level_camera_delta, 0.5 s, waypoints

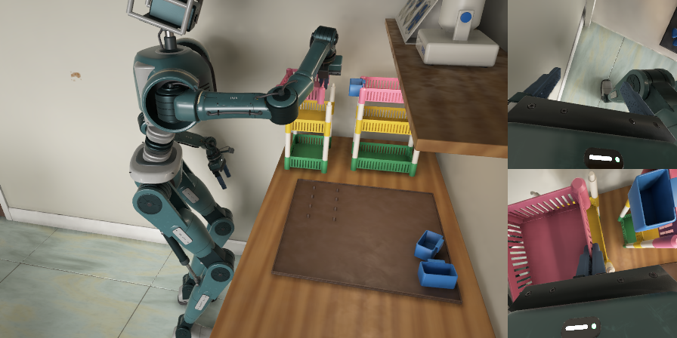R 236 434 1347, 11 87 48, 97 1 -24, 3. L -153 994 1635, 36 93 -9, -11 -5 -99, 110. Base. Camera 1554, -1 50 87, 100 2 0

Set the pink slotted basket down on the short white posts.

R532506546501499501497 L500500500 B500500500
